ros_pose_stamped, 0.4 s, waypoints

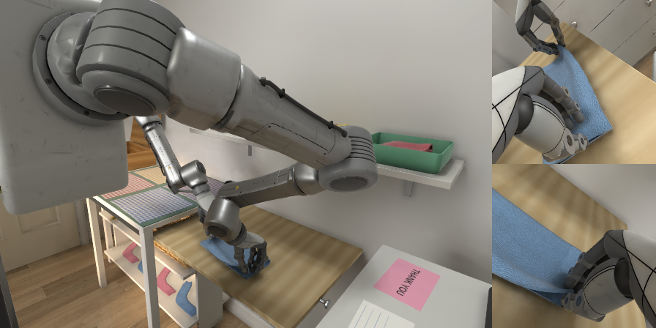R 463 -80 761, 1 0 -100, 100 -9 1, 5, tips 17 40 134, 24 61 135, 6 62 135, -11 61 132. L 504 145 762, 6 0 -100, 7 100 0, 15, tips 16 -34 135, 24 -65 135, 6 -65 135, -11 -66 131. Base. Camera -69 -563 1299, 70 66 -29, 69 -72 2
right_pose: {position: {x: 0.4633, y: -0.0805, z: 0.7615}, orientation: {x: 0.738, y: 0.675, z: 0.002, w: 0.002}}
right_gripper: {position: 0.0053}
right_thumb: {thumb_x: 0.0168, thumb_y: 0.0400, thumb_z: 0.1342}
right_index: {index_x: 0.0239, index_y: 0.0614, index_z: 0.1347}
right_middle: {middle_x: 0.0063, middle_y: 0.0616, middle_z: 0.1351}
right_ring: {ring_x: -0.0112, ring_y: 0.0614, ring_z: 0.1315}
left_pose: {position: {x: 0.5043, y: 0.1447, z: 0.7622}, orientation: {x: 0.036, y: 0.999, z: 0.001, w: 0.028}}
left_gripper: {position: 0.0148}
left_thumb: {thumb_x: 0.0159, thumb_y: -0.0344, thumb_z: 0.1346}
left_index: {index_x: 0.0242, index_y: -0.0654, index_z: 0.1350}
left_middle: {middle_x: 0.0063, middle_y: -0.0655, middle_z: 0.1351}
left_ring: {ring_x: -0.0110, ring_y: -0.0659, ring_z: 0.1311}
base: {forward: 0.0000, left: 0.0000, turn_left: 0.000}

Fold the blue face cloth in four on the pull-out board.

right_pose: {position: {x: 0.4482, y: -0.0799, z: 0.7620}, orientation: {x: 0.742, y: 0.670, z: -0.001, w: 0.003}}
right_gripper: {position: 0.0184}
right_thumb: {thumb_x: 0.0154, thumb_y: 0.0325, thumb_z: 0.1342}
right_index: {index_x: 0.0244, index_y: 0.0687, index_z: 0.1349}
right_middle: {middle_x: 0.0063, middle_y: 0.0693, middle_z: 0.1350}
right_ring: {ring_x: -0.0112, ring_y: 0.0691, ring_z: 0.1315}
left_pose: {position: {x: 0.5047, y: 0.1571, z: 0.7632}, orientation: {x: 0.036, y: 0.999, z: 0.002, w: 0.028}}
left_gripper: {position: 0.0257}
left_thumb: {thumb_x: 0.0147, thumb_y: -0.0284, thumb_z: 0.1342}
left_index: {index_x: 0.0253, index_y: -0.0723, index_z: 0.1351}
left_middle: {middle_x: 0.0064, middle_y: -0.0722, middle_z: 0.1350}
left_ring: {ring_x: -0.0110, ring_y: -0.0727, ring_z: 0.1311}
base: {forward: -0.0005, left: 0.0001, turn_left: 0.000}
